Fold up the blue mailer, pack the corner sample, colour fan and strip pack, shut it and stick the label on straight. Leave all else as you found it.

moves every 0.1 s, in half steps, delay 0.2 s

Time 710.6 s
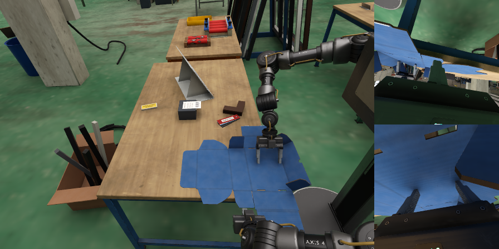C541 R579713412497586449600500495089e590628503 L538709351504562578400500505000e591633287

hold
hold
L500504500
hold
hold
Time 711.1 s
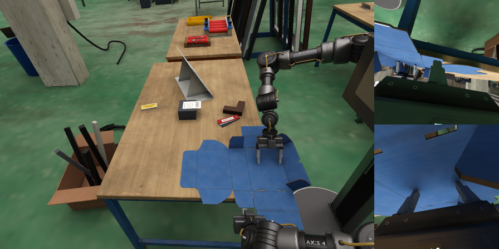C541 R579713412497586449600500495089e590628503 L538709351504563578400500505000e591633287

hold
R504518500503500514500
R504516500503500526500
R504514500504500536500
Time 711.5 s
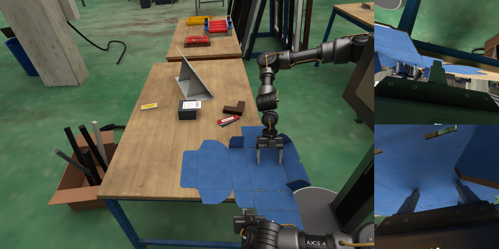C541 R579713412497586449600500495089e590628503 L538709351504563578400500505000e591633287

R502514500504500534500 L498500506
R502516500503500524500 L498500536
R500520500502500508500 L498500566
R500524500501500490500 L498500564
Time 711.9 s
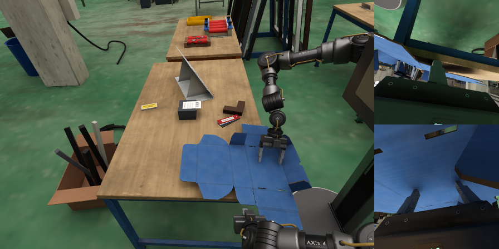C541 R580712412480585451598520495090e592630505 L538709351504563578400500505000e591633287

R500526500501500474500 L498496540
R498528500500500468500 L499496516
R500526500500500468500e491498482 L501498512
R500524500499500480500e495502486 L504486530
